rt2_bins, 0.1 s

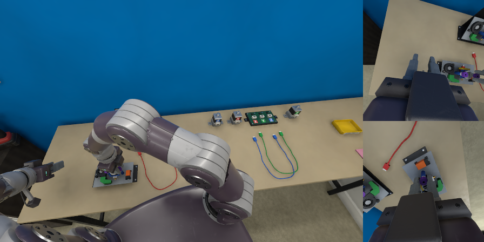R 353 138 93, -1 0 -100, -86 51 1, 21. L 430 361 152, 60 -19 -78, -26 -97 4, 29. Base. Camera 11 -25 773, 57 -22 -79, -37 -93 0

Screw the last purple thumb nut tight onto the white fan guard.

0 128 128 128 129 128 169 157 128 128 128 128 128 128 175 128 128 128
